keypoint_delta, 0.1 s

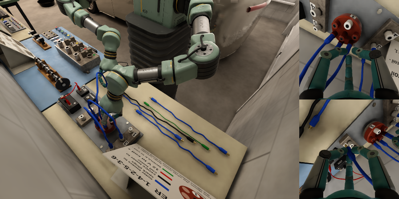R -216 566 516, -19 88 -44, -34 -48 -81, 11, tips 0 -13 145, 13 8 145, -11 7 146. L -182 566 309, -36 92 -18, 89 39 23, 14, tips 0 16 145, 11 -7 145, -13 -9 146. Base. Camera 1535, 1 80 60, 100 -2 0

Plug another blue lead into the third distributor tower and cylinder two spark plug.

R497501491489501504480495501t500522486i472487480m529488479 L536478524505502502497499500t500501500i504498501m499500499 B500500500
